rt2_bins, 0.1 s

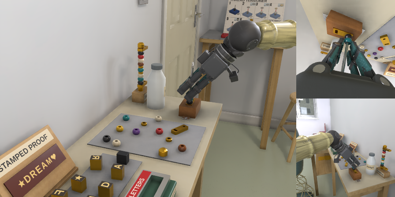R 620 -346 76, 62 12 -77, -18 98 1, 20. Camera 327 518 399, 41 -83 -36, -89 -45 2

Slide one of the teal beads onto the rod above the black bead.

0 128 128 128 128 128 128 187
